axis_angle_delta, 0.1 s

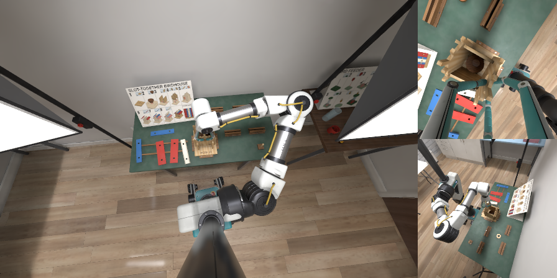R 415 -59 194, -4 -1 -100, -99 12 4, 12, tips 0 -7 199, 12 9 200, -12 9 199. Base. Camera 101 -18 996, 35 -7 -93, -21 -98 0

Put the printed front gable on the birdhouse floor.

position: 0.0 0.0 -0.7; rotation: 0.50 -0.70 -0.51 0.1; gripper: 1.5; thumb: 0.0 2.5 -1.0; index: -0.4 -1.8 -0.4; middle: 0.4 -1.8 -0.4
